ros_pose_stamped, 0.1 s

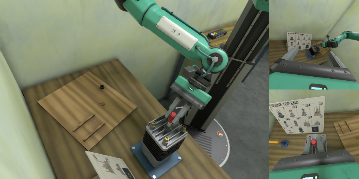R 514 -295 280, 55 -31 -77, -50 -87 0, 18. L 557 101 521, 18 -92 -34, -91 -29 29, 110. Camera 889 -360 754, -68 -12 -72, -29 95 11
right_pose: {position: {x: 0.5139, y: -0.2949, z: 0.2797}, orientation: {x: 0.909, y: -0.242, z: 0.328, w: 0.084}}
right_gripper: {position: 0.0185}
left_pose: {position: {x: 0.5565, y: 0.1014, z: 0.5205}, orientation: {x: 0.705, y: -0.416, z: 0.383, w: 0.428}}
left_gripper: {position: 0.1100}

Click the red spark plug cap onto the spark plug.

right_pose: {position: {x: 0.5131, y: -0.2945, z: 0.2765}, orientation: {x: 0.910, y: -0.242, z: 0.327, w: 0.085}}
right_gripper: {position: 0.0099}
left_pose: {position: {x: 0.5566, y: 0.1015, z: 0.5203}, orientation: {x: 0.706, y: -0.415, z: 0.383, w: 0.428}}
